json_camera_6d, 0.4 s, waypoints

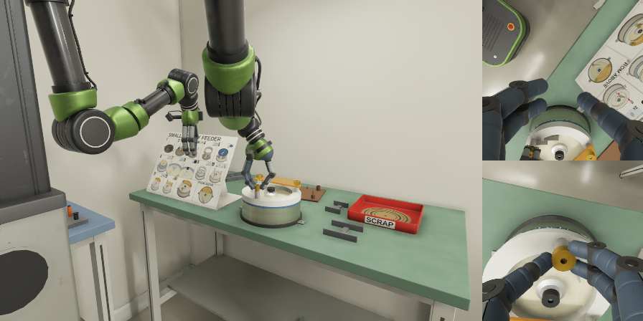R 54 80 948, -3 98 22, -94 -11 32, 14, tips 0 -17 145, 12 14 146, -12 14 147. L -171 -38 1007, 1 98 20, 9 -20 98, 30, tips 0 24 146, 12 -24 147, -12 -23 147. Base. Camera 409, -1 -98 -20
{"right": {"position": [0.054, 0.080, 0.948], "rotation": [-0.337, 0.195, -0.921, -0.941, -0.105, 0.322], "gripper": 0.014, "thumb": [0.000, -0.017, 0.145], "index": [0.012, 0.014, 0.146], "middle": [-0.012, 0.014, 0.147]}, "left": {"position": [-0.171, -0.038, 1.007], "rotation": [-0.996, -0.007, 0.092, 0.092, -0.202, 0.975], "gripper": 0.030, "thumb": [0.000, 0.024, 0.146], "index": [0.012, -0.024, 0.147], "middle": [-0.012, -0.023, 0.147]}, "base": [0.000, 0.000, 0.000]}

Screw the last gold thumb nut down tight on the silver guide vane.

{"right": {"position": [0.053, 0.080, 0.947], "rotation": [-0.984, 0.041, -0.176, -0.181, -0.233, 0.956], "gripper": 0.000, "thumb": [0.000, -0.007, 0.141], "index": [0.012, 0.006, 0.143], "middle": [-0.012, 0.006, 0.144]}, "left": {"position": [-0.171, -0.038, 1.008], "rotation": [-0.996, -0.008, 0.092, 0.092, -0.201, 0.975], "gripper": 0.031, "thumb": [0.000, 0.024, 0.145], "index": [0.012, -0.024, 0.147], "middle": [-0.012, -0.024, 0.147]}, "base": [0.000, 0.000, 0.000]}
